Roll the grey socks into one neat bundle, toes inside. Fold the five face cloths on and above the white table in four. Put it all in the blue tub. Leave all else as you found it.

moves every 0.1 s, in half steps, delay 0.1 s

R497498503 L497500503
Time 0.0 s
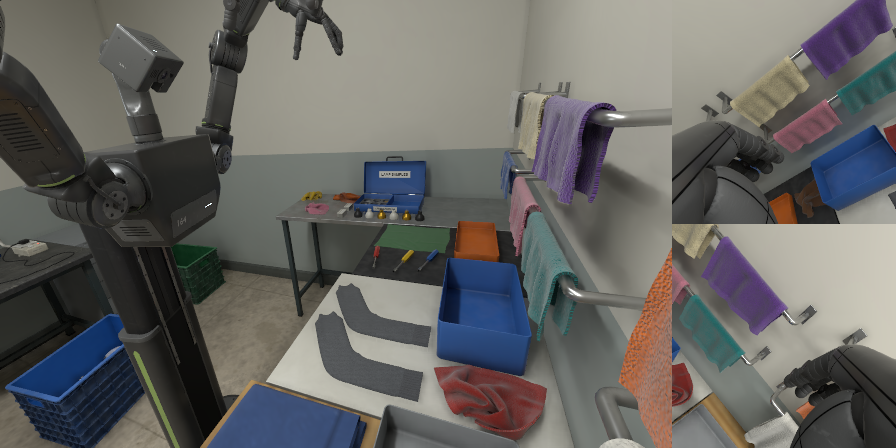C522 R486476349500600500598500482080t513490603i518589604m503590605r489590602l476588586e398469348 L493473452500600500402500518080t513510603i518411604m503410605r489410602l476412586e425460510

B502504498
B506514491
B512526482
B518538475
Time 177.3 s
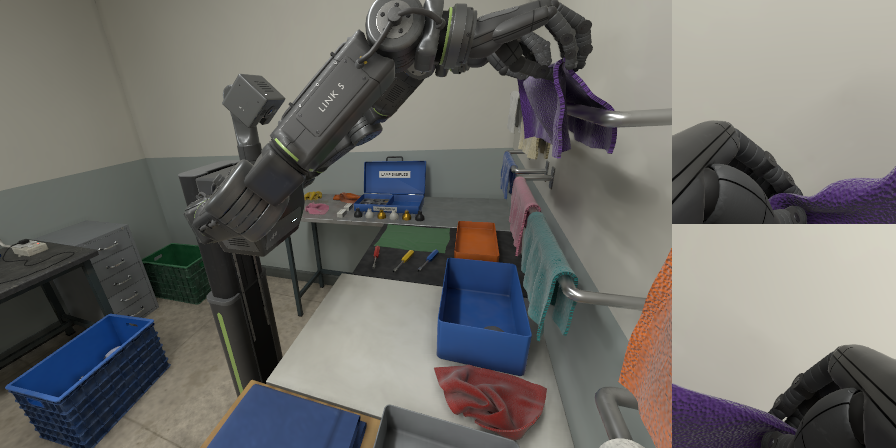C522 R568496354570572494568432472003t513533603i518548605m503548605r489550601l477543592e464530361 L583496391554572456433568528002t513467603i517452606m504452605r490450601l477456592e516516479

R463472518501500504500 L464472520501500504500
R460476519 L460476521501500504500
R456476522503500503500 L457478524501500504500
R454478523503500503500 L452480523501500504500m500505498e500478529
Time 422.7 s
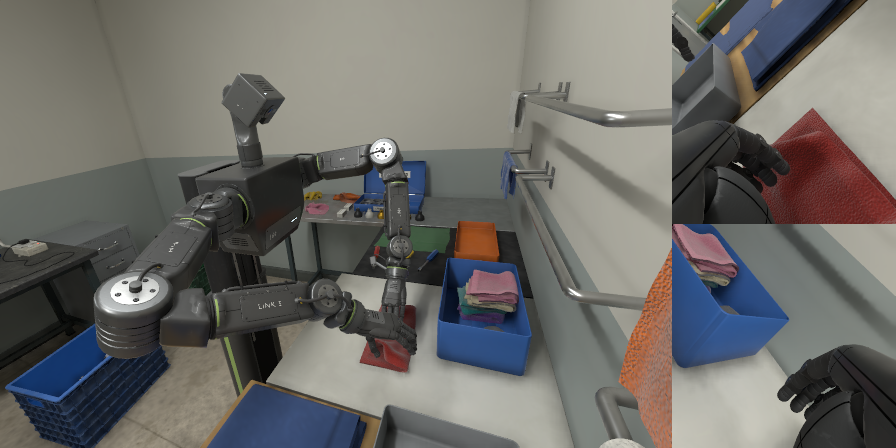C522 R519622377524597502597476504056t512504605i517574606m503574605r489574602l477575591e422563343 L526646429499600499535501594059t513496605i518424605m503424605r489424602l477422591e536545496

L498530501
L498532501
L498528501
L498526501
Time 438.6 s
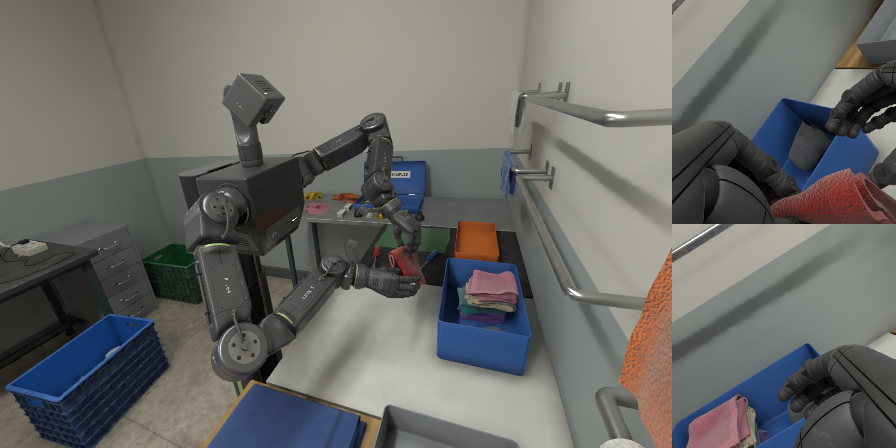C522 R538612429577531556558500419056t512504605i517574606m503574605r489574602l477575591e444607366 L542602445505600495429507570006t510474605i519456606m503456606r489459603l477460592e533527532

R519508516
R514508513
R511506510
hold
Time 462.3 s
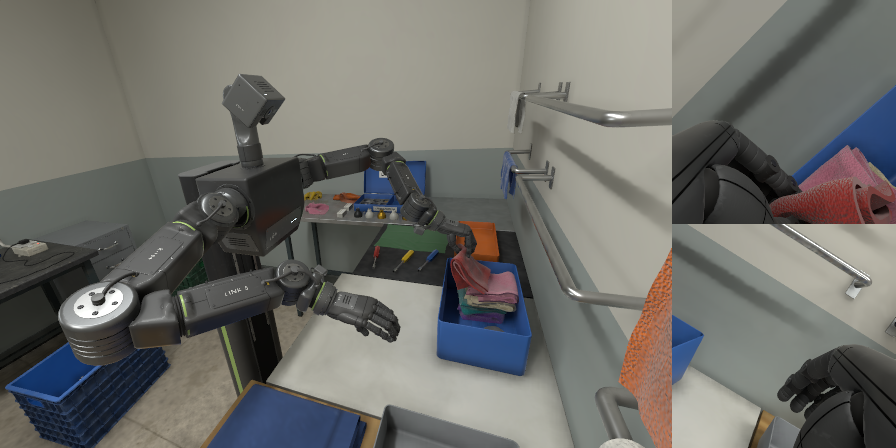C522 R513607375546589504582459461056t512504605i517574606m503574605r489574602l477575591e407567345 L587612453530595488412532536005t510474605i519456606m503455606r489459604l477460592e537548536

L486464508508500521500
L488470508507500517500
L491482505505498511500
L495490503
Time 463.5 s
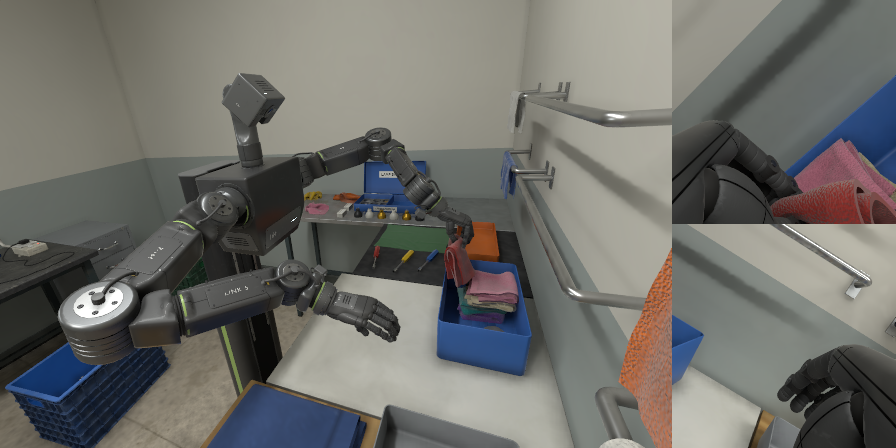C522 R513607375546589504582459461056t512504605i517574606m503574605r489574602l477575591e407567345 L584605454516599493409517537005t510474605i519457606m503455606r489459603l477460592e536540535

hold
hold
hold
hold
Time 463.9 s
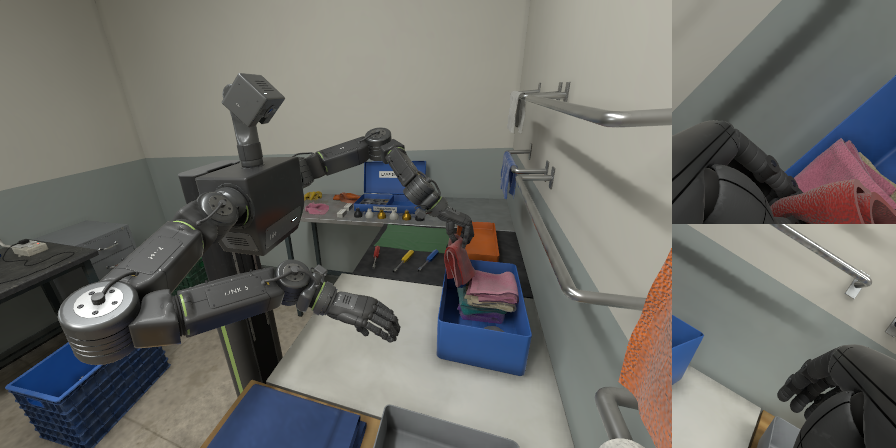C522 R513607374546589504582459461056t512504605i517574606m503574605r489574602l477575591e407567345 L584605454516599493409517537005t510474605i519457606m503455606r489459603l477460592e536540535

hold
hold
hold
hold
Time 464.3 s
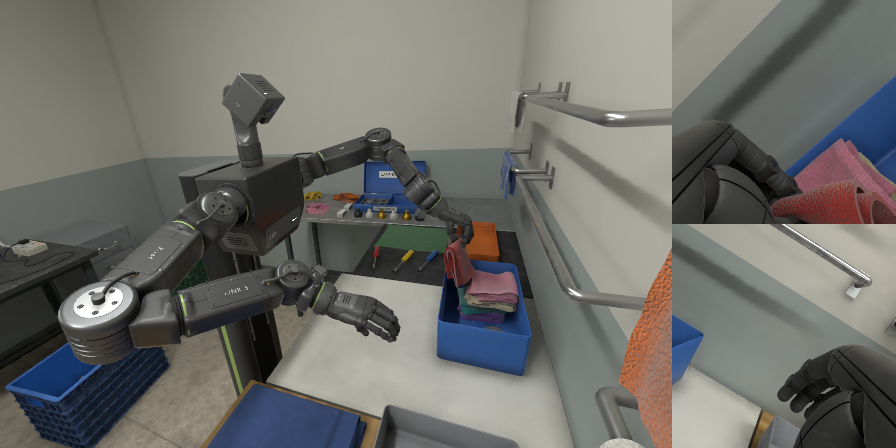C522 R513607374546589504582459461056t512504605i517574606m503574605r489574602l477575591e407567345 L584605454516599493409517537005t510474605i519457606m503455606r489459603l477460592e536540535

hold
hold
L497502503501500504500
L493506504505500509500
L493512504507500519500
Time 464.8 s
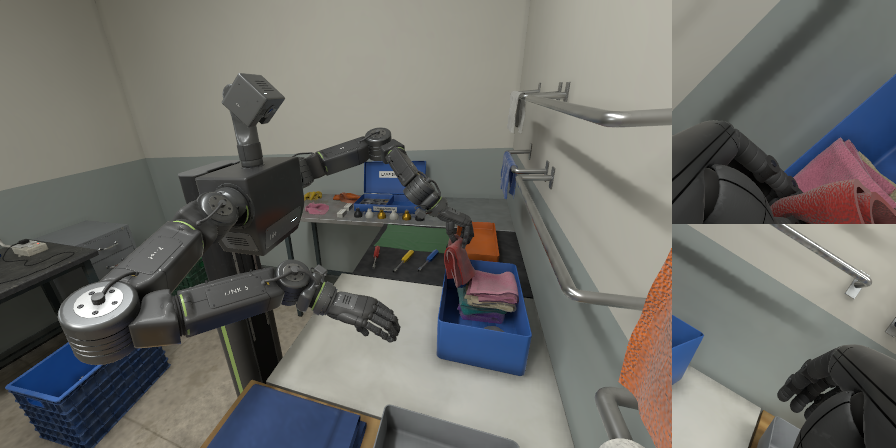C522 R513607375546589504582459461056t512504605i517574606m503574605r489574602l477575591e407567345 L583605455515599494409516538005t510474605i519457606m503455606r489459603l477460592e536540535

L495518503511500524500
L500524500511500526500
L508526498511500524500e507498463
L515526494508500521500
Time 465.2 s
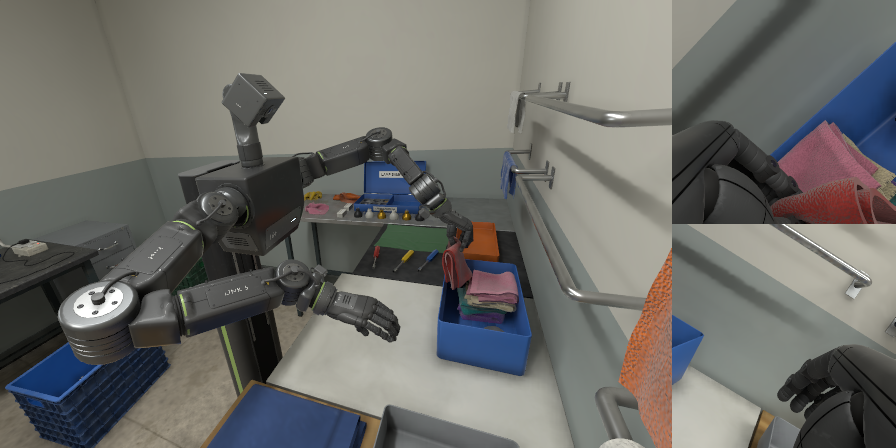C522 R513607375546589504582459461056t512504605i517574606m503574605r489574602l477575591e407567345 L583609455502600499408502538005t510474605i519457606m503456606r489459603l477460592e536540533

L519524493507500517500
L523520492505500511500
L527518491502500508500
L528516488502500506500
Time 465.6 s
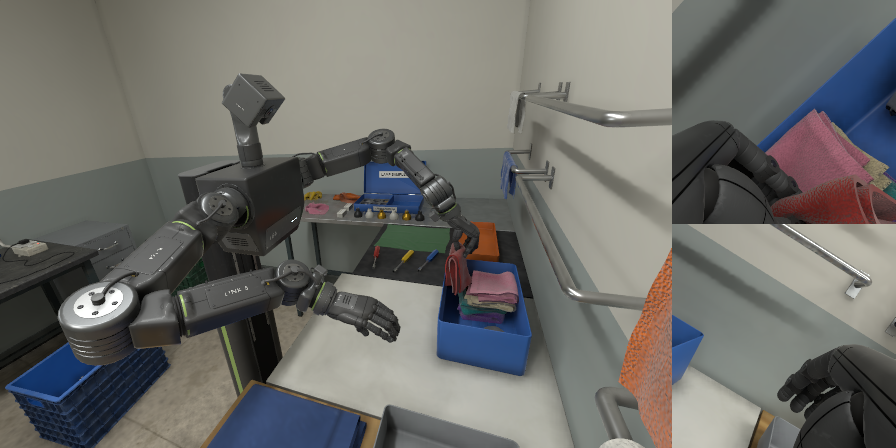C522 R513607374546589504582459461056t512504605i517574606m503574605r489574602l477575591e407567345 L586613454493600503408493538005t510474605i519457606m503456606r489459603l477460592e537541527

L530514488
L530514488501500504500
L530514490
L528516490
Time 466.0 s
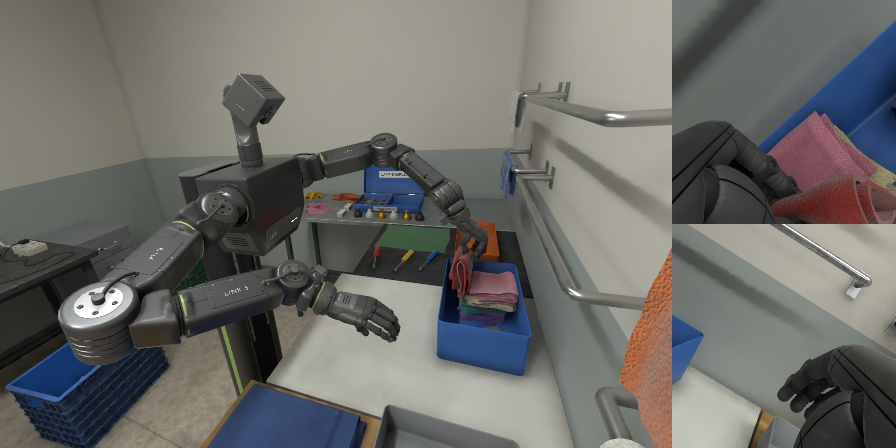C522 R513607374546589504582459461056t512504605i517574606m503574605r489574602l477575591e407567345 L591615451490599504408490538005t510474605i519457606m503456606r489460603l477460592e538544522

L528516490
L527516491
L527518491
L527518491
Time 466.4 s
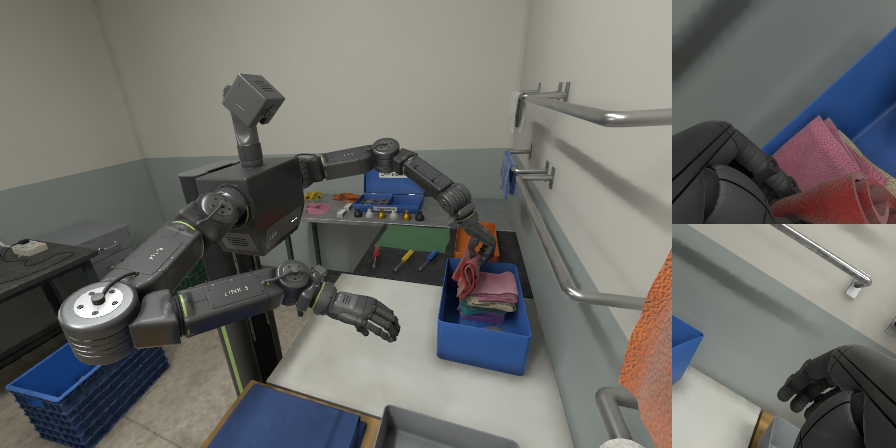C522 R513607374546589504582459461056t512504605i517574606m503574605r489574602l477575591e407567345 L596618449490599504408489538005t510474605i519457606m503456606r489460603l477460592e539547518

L525520491
L523520492
L521518492
L517514493
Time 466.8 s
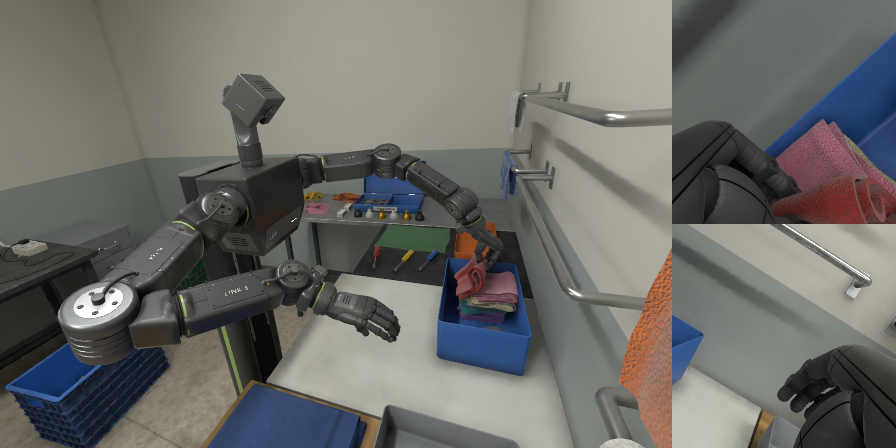C522 R513607374546589504582459461056t512504605i517574606m503574605r489574602l477575591e407567345 L600621448490599504408489538005t510474605i519457606m503456606r489460603l477460592e539551514

L512512497
hold
L502504501
hold
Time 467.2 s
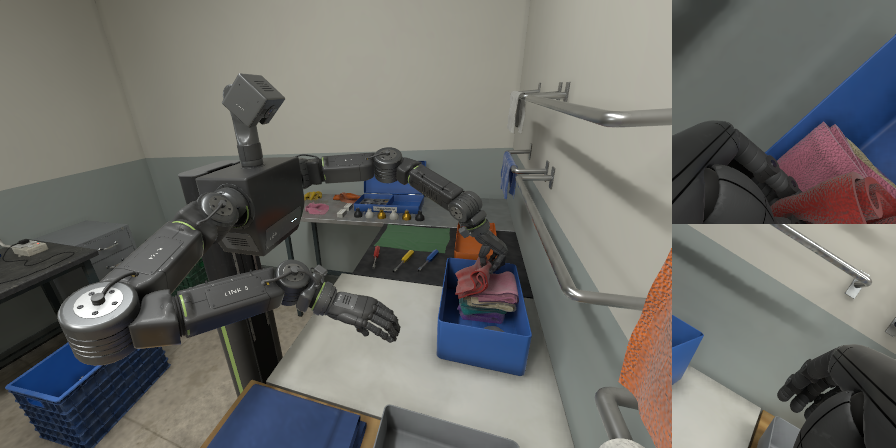C522 R513607374546589504582459461056t512504605i517574606m503574605r489574602l477575591e407567345 L602623447490599504408489538005t510474605i519457606m503456606r489460603l477460592e539554511

hold
hold
L501498502
L504500499
L510502497
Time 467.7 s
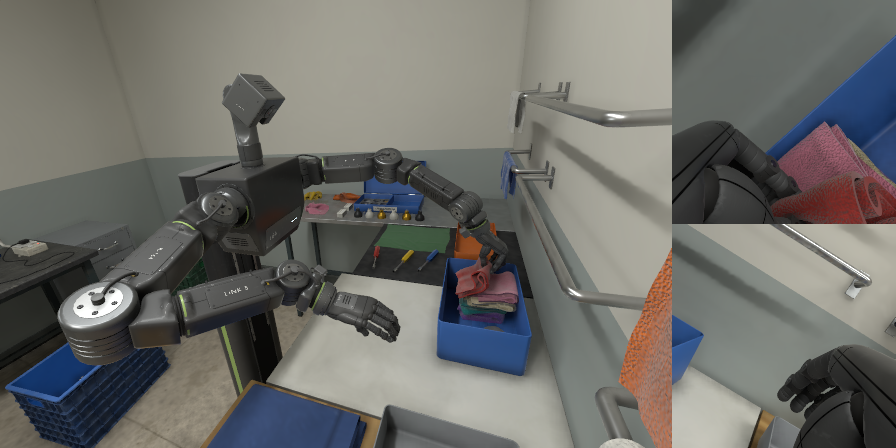C522 R513607374546589504582459461056t512504605i517574606m503574605r489574602l477575591e407567345 L602624447490599504408489538005t510474605i519457606m503456606r489460603l477460592e539555510

L513506494
L517506493
L517508495
L517508495499498498500
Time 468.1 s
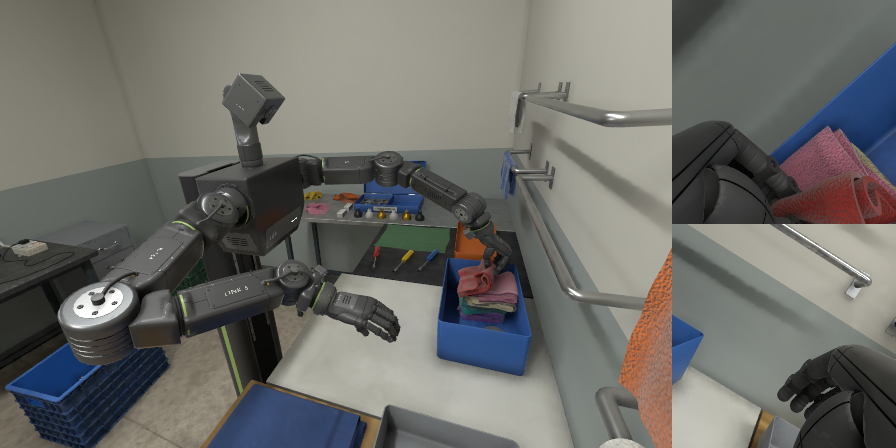C522 R513607374546589504582459461056t512504605i517574606m503574605r489574602l477575591e407567345 L605625446490599504408489538005t510474605i519457606m503456606r489460603l477460592e539557507

L517508495499500496500
L515508496
L512506497499500496500
hold
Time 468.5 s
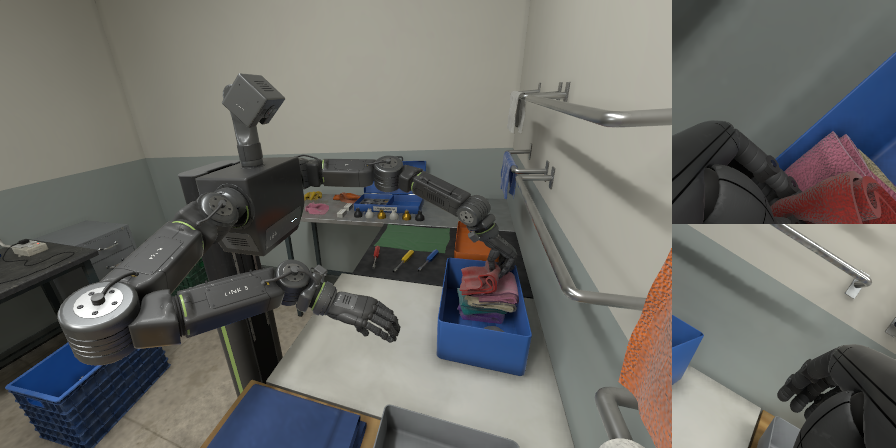C522 R513607374546589504582459461056t512504605i517574606m503574605r489574602l477575591e407567345 L608626444491600504408490538005t510474605i519457606m503456606r489460603l477460592e538560503

hold
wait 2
Lt504481494i498508497m500504498r500499500l499498500
L497498503499500496500t503495498i499494501m500492500r499487501l496487502
L497498503498500494500t502512500i499482501m500480500r499477501l498474501
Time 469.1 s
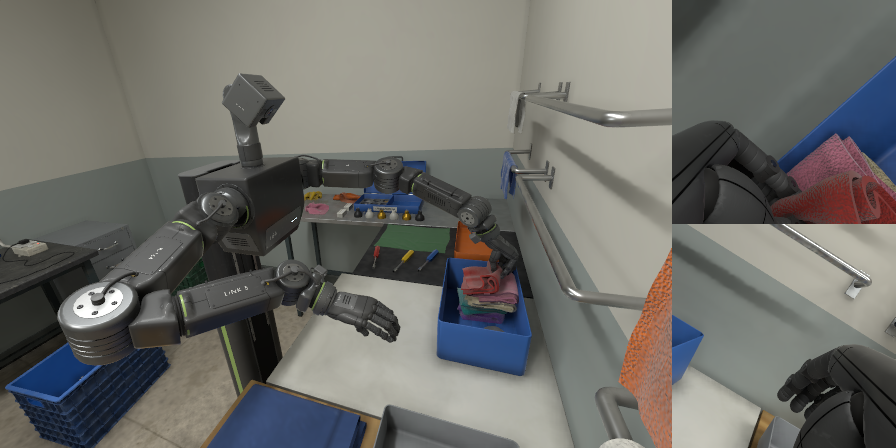C522 R513607374546589504582459461056t512504605i517574606m503574605r489574602l477575591e407567345 L609627444492600503408491538005t510474605i518457606m503455606r489459603l477460592e538561502

L499496502496500493500t502518499i500476499m500478499r499474499l500473500e502488506
L499496502495500491500t502521500i500477498m500482499r501482498e501488510
L499494502495500489500t501511499i500487498r501490498l501491498
L499496502495500489500t500504500l502496499
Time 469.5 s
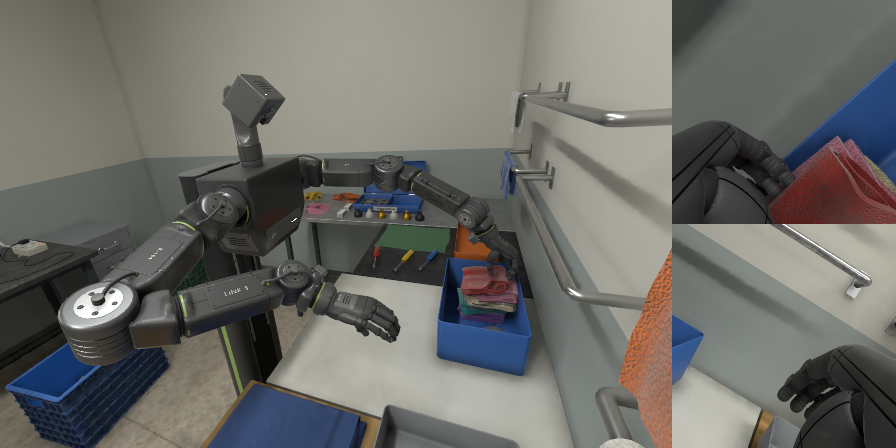C522 R513607374546589504582459461056t512504605i517574606m503574605r489574602l477575591e407567345 L609626444496600502408495538042t512489605i518434606m503433605r488433603l475432593e538559504

L499496502495500489500l501497499
L501494502495500489500t500499500i500501500
L501494502495500489500t500499500
L501492502495500489500
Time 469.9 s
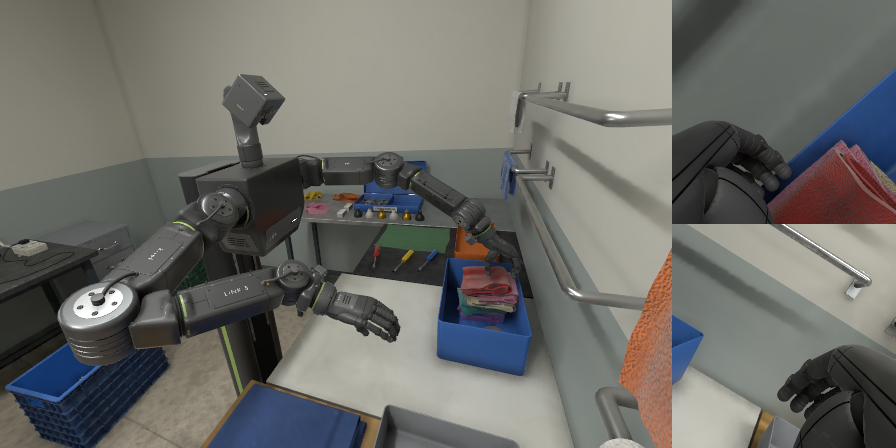C522 R513607374546589504582459461056t512504605i517574606m503574605r489574602l477575591e407567345 L609626444502600499408502538051t513493604i518429605m503429605r489429602l477427592e539557506

L501492502494500487500
L500490500494500487500
L502488499495500489500
L502488499495500489500
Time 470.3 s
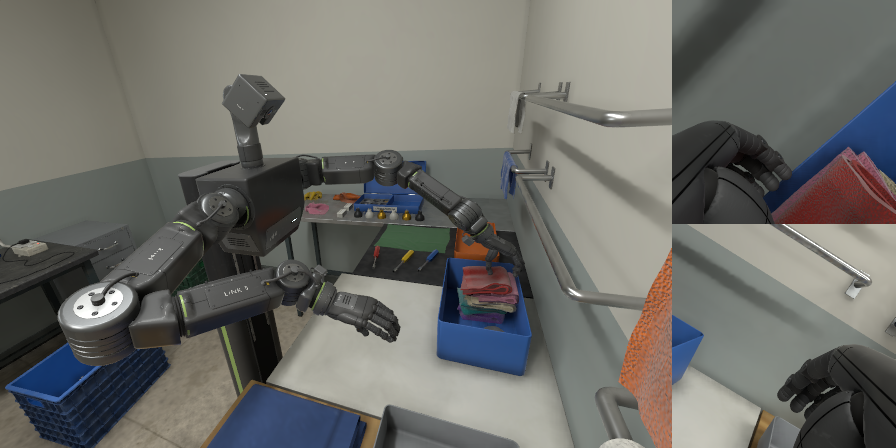C522 R513607374546589504582459461056t512504605i517574606m503574605r489574602l477575591e407567345 L610625444509600497408509538050t513492604i518430605m503429605r489429602l477427592e539556508

L502488499495500489500
L502488501495500489500
L502488501495500489500e503506512
L502490501e500510508
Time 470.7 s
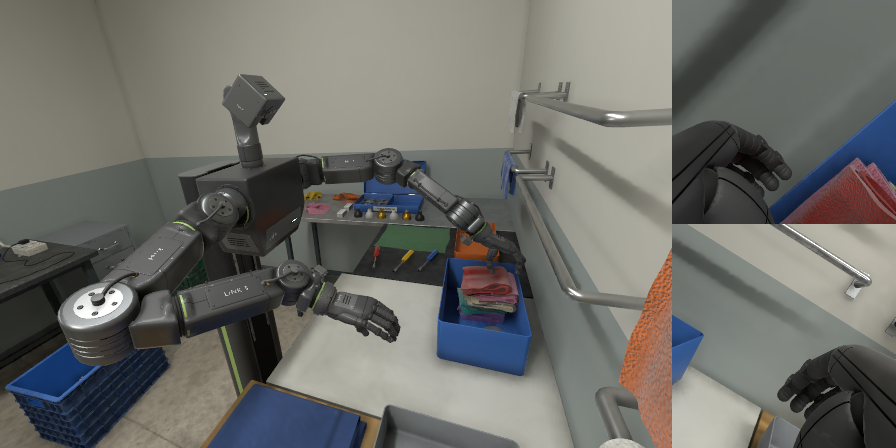C522 R513607374546589504582459461056t512504605i517574606m503574605r489574602l477575591e407567345 L611623443515599494409516537050t513492604i518430605m503429605r489429602l477427592e539555510

L501492502498500492500
L501494502
hold
hold
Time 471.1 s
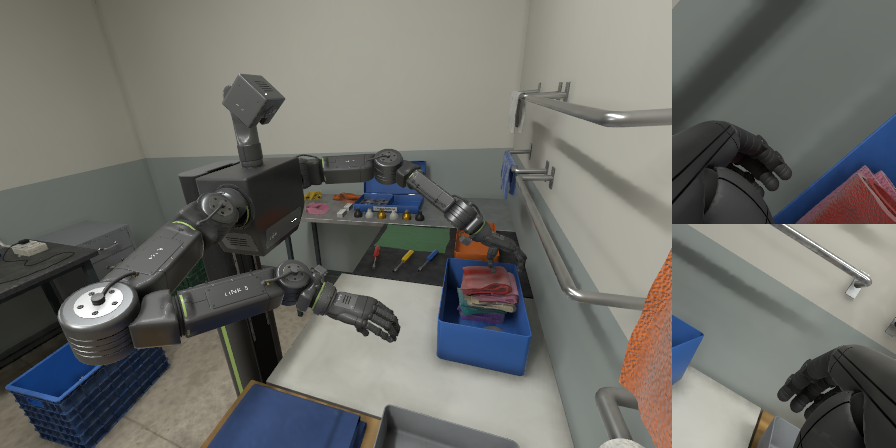C522 R513607374546589504582459461056t512504605i517574606m503574605r489574602l477575591e407567345 L612622443519598493410520537050t513492604i518430605m503429605r489429602l477427592e539556511

hold
hold
L493486504497500497500t500505500i500495500m500495500r500495500l500496499
L487472506496500493500t500511500i500489500m500489500r500489500l500492497
L476454513494500487500t500514500i500488501m500486500r500486500l500489496
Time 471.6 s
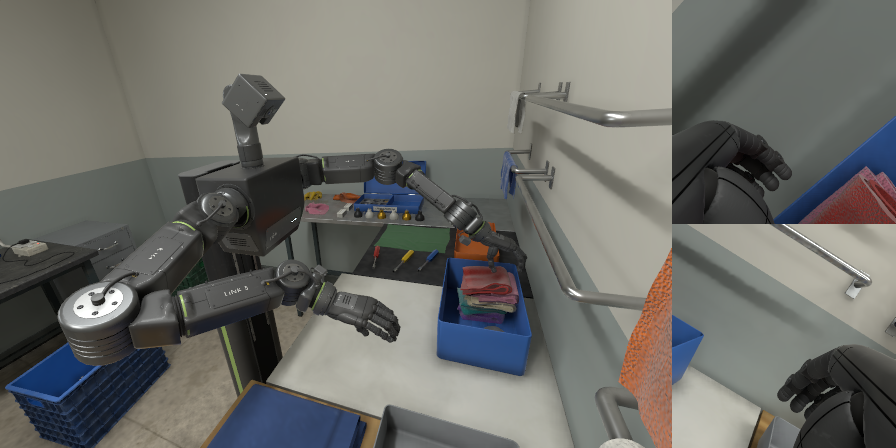C522 R513607374546589504582459461056t512504605i517574606m503574605r489574602l477575591e407567345 L612621443520598492410521537051t513493604i518429605m503428605r489428602l477426592e539556512

L465444516493500483500
L450438522491500484500i500495500
L436438525492500486500e493464568
L423444529495500489500e491466567
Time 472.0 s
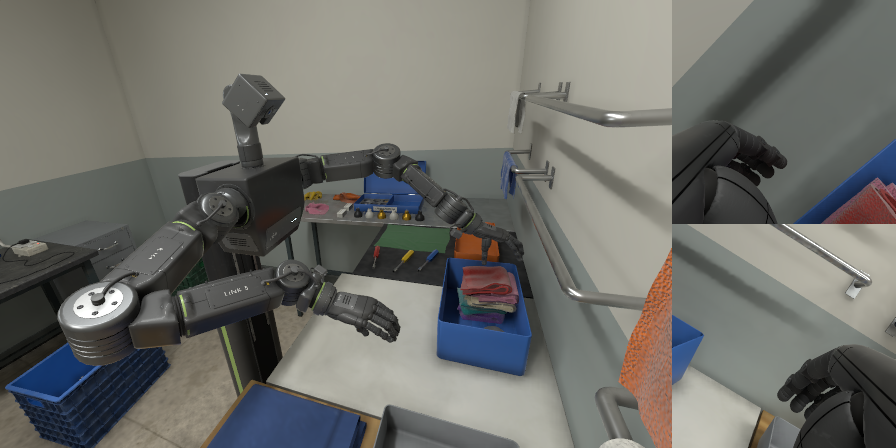C522 R513607374546589504582459461056t512504605i517574606m503574605r489574602l477575591e407567345 L607614445528596489412530536078t513507604i518416606m503415605r489415602l477415588e539552520

L413450530495500491500
L409458533
L407466533497500497500
L406474534e485484552
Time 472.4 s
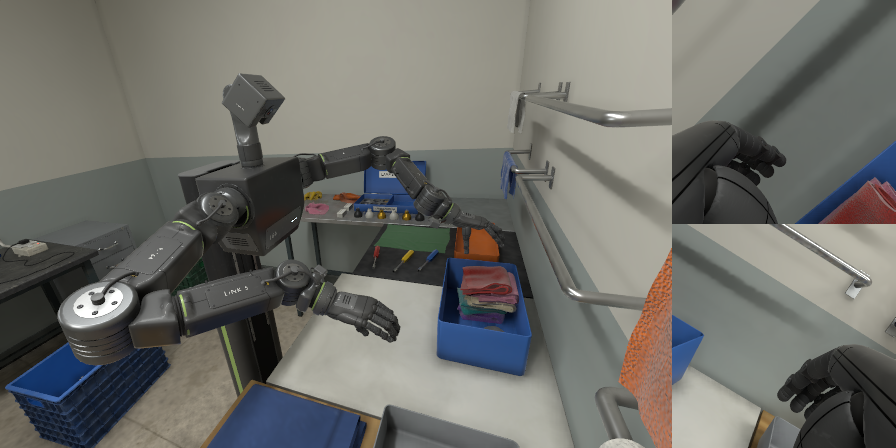C522 R513607374546589504582459461056t512504605i517574606m503574605r489574602l477575591e407567345 L595605449533593487414536535080t513507604i518415605m503414605r489414602l477415587e537547532

L404480534501502502500e484484548
L404486534503502505500e484484542
L402490535e485490537
L402494535504500507500e486492533
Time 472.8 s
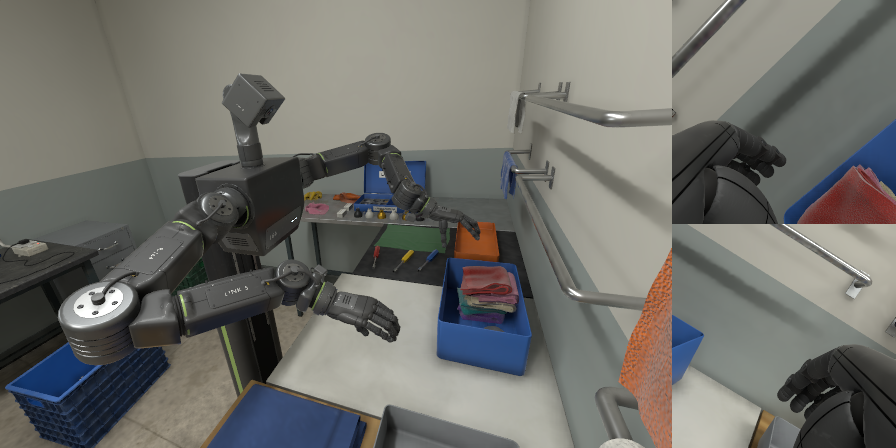C522 R513607375546589504582459461056t512504605i517574606m503574605r489574602l477575591e407567345 L580601454534593486414536535080t513507604i518415605m503414605r489414602l477415587e535544541

L404498534e487492528
L409500531504500507500e489494528
L417502529e491498521
L430502523503500505500
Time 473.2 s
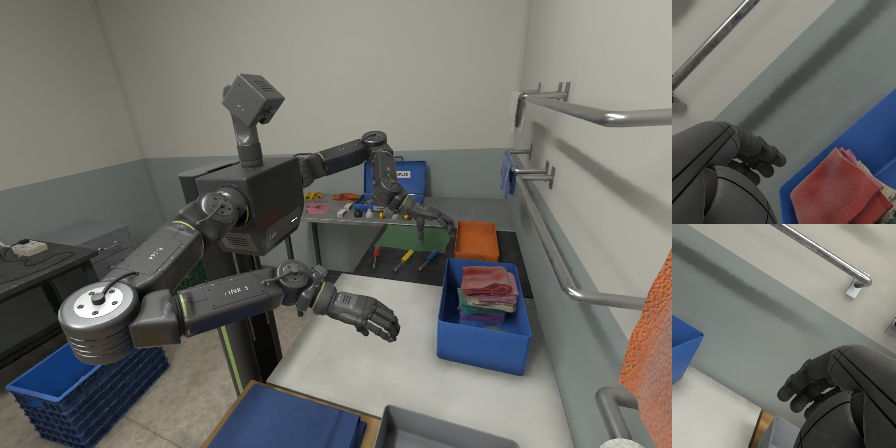C522 R513607375546589504582459461056t512504605i517574606m503574605r489574602l477575591e407567345 L565600459531594487413534536080t513507604i518415605m503414605r489414602l477415587e533543546

L447502518
L466500513501500504500
L481500507
hold
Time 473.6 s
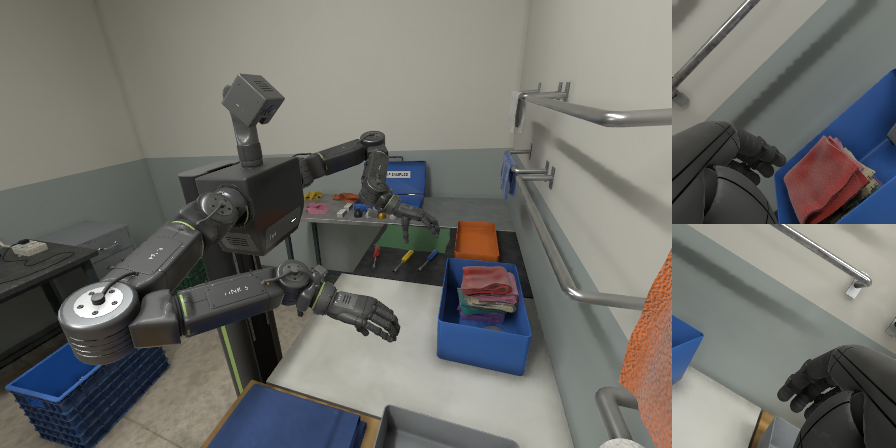C522 R513607375546589504582459461056t512504605i517574606m503574605r489574602l477575591e407567345 L555601462529595488412532536080t513507604i518415605m503414605r489414602l477415587e532543548

hold
hold
hold
hold
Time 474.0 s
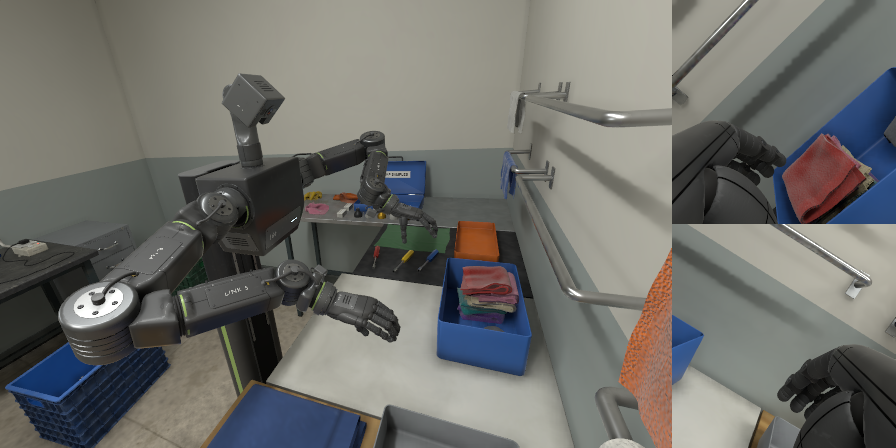C522 R513607375546589504582459461056t512504605i517574606m503574605r489574602l477575591e407567345 L554601463529595488412531536080t513507604i518415605m503414605r489414602l477415587e531543549

hold
hold
hold
hold
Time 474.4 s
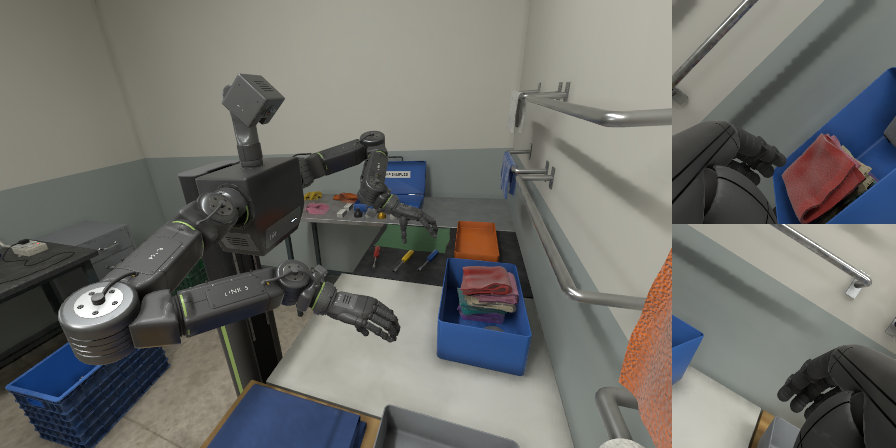C522 R513607375546589504582459461056t512504605i517574606m503574605r489574602l477575591e407567345 L554601463529595488412531536080t513507604i518415605m503414605r489414602l477415587e531543549

done
